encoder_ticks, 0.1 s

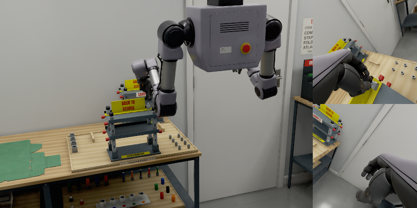R joints 13 13 127 12 -102 8, 480 -311 1250, 0 0 -100, 100 0 0, 38, tips 15 20 124, 23 73 125, 5 73 126, -11 40 66, -27 38 59. L joints 7 2 117 19 -90 -22, 480 228 1149, 0 0 -100, -87 48 0, 14, tips 14 -34 124, 22 -63 125, 5 -62 125, -12 -42 56, -28 -40 51. Torso joints 726. Base. Camera -1415 671 1738, 92 -24 -31, -26 -96 -4
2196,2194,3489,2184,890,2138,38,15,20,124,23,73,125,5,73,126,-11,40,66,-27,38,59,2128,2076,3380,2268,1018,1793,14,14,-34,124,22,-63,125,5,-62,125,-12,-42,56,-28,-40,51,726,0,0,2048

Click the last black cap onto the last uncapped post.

2196,2195,3489,2186,889,2139,38,15,20,124,23,73,125,5,73,125,-12,41,65,-27,37,59,2135,2075,3363,2266,1031,1789,0,19,-69,107,20,-43,117,5,-43,116,-12,-43,56,-27,-40,51,726,0,0,2048
